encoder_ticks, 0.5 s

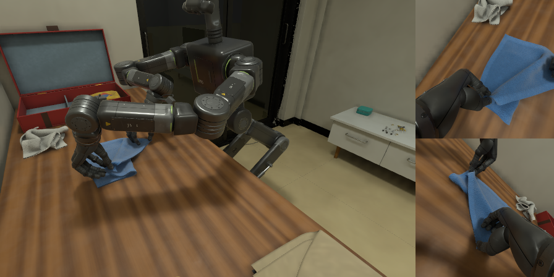R joints 91 9 -90 112 42 -97 95, 446 70 17, 2 0 -100, 100 8 2, 34, tips 14 22 125, 21 70 126, 4 71 125, -13 70 121, -28 71 109. L joints 91 33 -71 60 92 -84 -6, 613 211 43, -43 0 -90, -73 58 35, 2, tips 15 -34 126, 21 -50 125, 4 -52 125, -12 -47 121, -27 -49 109. Torso joints 169. Base. Camera 652 851 471, -47 -72 -51, -84 54 0
3081,2149,1025,3319,2531,947,3130,34,14,22,125,21,70,126,4,71,125,-13,70,121,-28,71,109,3083,2428,1245,2728,3097,1091,1974,2,15,-34,126,21,-50,125,4,-52,125,-12,-47,121,-27,-49,109,169,0,0,2048

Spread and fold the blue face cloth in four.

3079,2149,1020,3317,2526,950,3131,16,15,30,125,21,59,126,4,61,125,-13,61,121,-27,62,109,3084,2427,1245,2727,3097,1090,1974,0,16,-55,119,20,-42,122,4,-49,123,-12,-48,121,-27,-49,109,168,0,0,2048
